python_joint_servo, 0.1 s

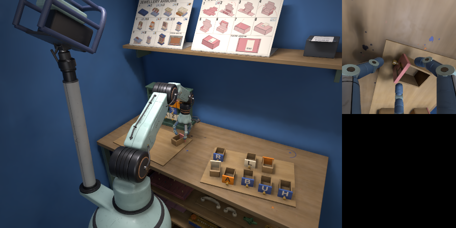R joints -12 57 61 3 66 -154, 591 151 54, -16 4 -99, -95 26 17, 71, tips 0 -43 146, 38 22 147, -38 22 147. Torso joints 307. Base. Camera -458 -532 871, 71 52 -47, 56 -82 -6
arm.servo_j([-0.216, 0.990, 1.059, 0.059, 1.149, -2.689])
arm.gripper.move(0.071)
arm.move_thumb(0.000, -0.043, 0.146)
arm.move_index(0.038, 0.022, 0.147)
arm.move_middle(-0.038, 0.022, 0.147)
torso.move(0.307)
base.move(0.000, 0.000, 0.000)

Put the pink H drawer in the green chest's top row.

arm.servo_j([-0.216, 0.999, 1.060, 0.059, 1.137, -2.690])
arm.move_index(0.037, 0.022, 0.147)
arm.move_middle(-0.038, 0.022, 0.146)
